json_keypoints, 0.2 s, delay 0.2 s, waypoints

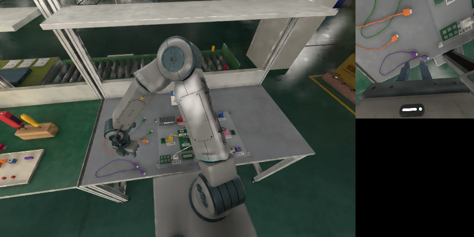R 309 329 145, -2 0 -100, -42 -91 1, 27. Base. Camera -3 138 802, 60 -10 -79, -16 -99 0
{"arm": {"points": [310.8, 329.6, 265.4, 318.8, 350.9, 145.2, 299.1, 307.7, 145.6]}, "base": [0.0, 0.0, 0.000]}

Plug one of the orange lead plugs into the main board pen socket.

{"arm": {"points": [312.8, 351.1, 260.5, 335.3, 363.3, 140.8, 310.8, 322.7, 141.5]}}
